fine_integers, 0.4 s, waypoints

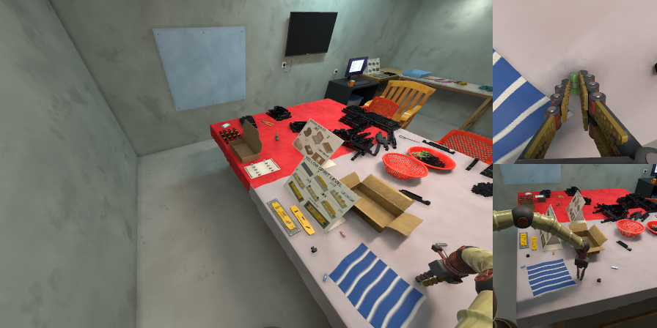R 684 -375 27, -1 0 -100, 42 -91 0, 13. Base. Camera 52 230 975, 64 39 -66, 52 -85 -1
68429,-37452,2704,-30651,-6733,89,1344,0,0,0

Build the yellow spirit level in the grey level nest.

68430,-37401,4532,-30650,-6731,90,814,7,4,-2
